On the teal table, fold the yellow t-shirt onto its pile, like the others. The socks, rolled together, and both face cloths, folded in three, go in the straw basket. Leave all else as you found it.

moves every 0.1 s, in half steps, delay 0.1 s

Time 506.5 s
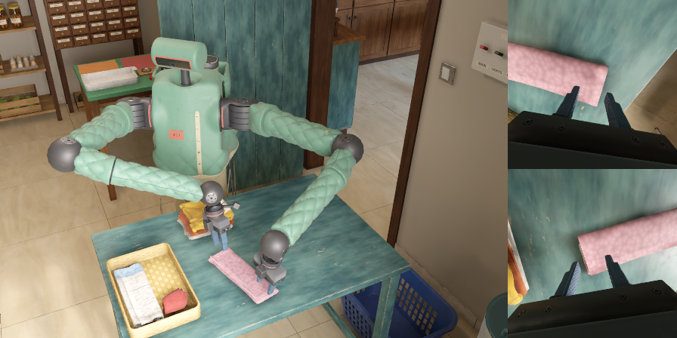C533 R470806604513598484560479423046e343712619 L508806555487598516560520422047e584728651

hold
R499498502500500500497 L499496502500500500497
R497504503498500499497 L499502502502500500497
R497512503497500497500 L499510502502500501500
R495518503497500497500 L499518502503500503500
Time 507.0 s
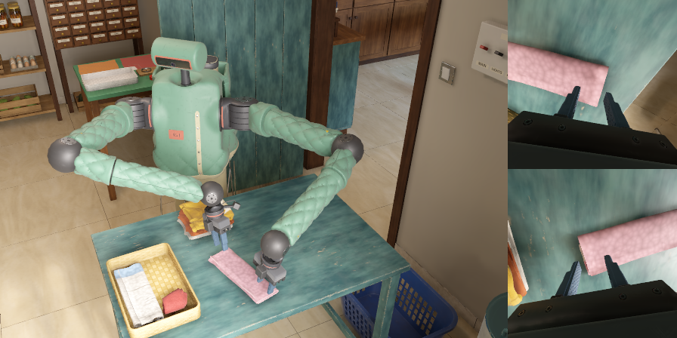C533 R470806605513598483560479423043e343712619 L509806555487598517560521423044e584728651

R497522503497500497500 L500522502503500503500
R499524502 L500526502
R499524502498500499500 L499524502
R499520502 L499518502
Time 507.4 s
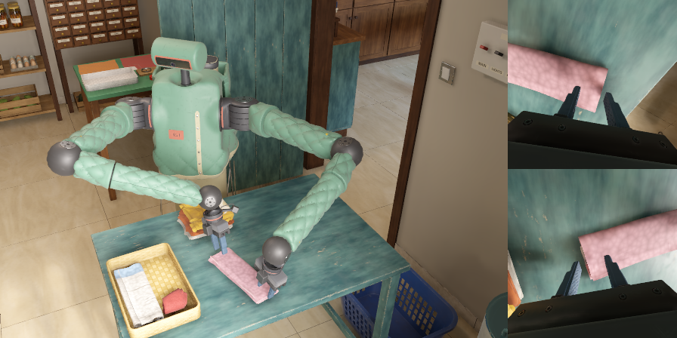C533 R470811605515597481560476423043e342715619 L509812555485597519559524423044e584731650

R499516502 L499514502
R499508502 L498506500
hold
L499496502
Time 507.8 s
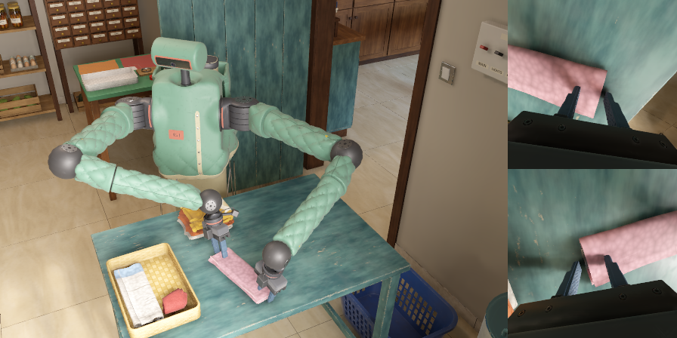C533 R470815605515597481560475424043e343718618 L509815555485597519559524423044e583733650

hold
L499498502
R498498500
R498502500 L497502503
L497502503
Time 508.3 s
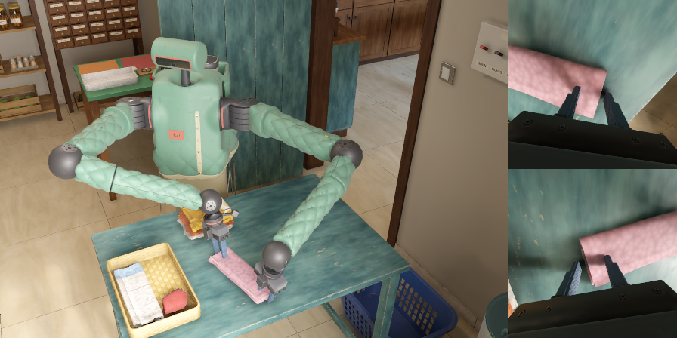C533 R470815605515597481560475424043e343718618 L509816555485597519559524423044e583733650

R499502502 L497504503
R500502500
R500502500500500500494 L497504505502500500494
R502504500 L497502505
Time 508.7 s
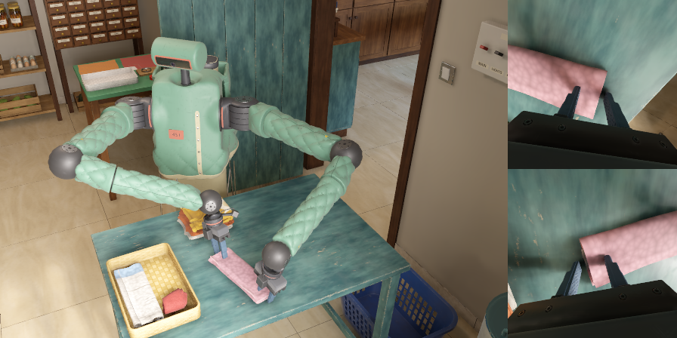C533 R470816605515597481560476424044e343718618 L509816555486597518559523423044e583733649

R501502498500500500490 L495502505502500501489
R501502498 L495502505500500502500
R503500497500500498495 L496500507500500500494
R503500497 L494500508
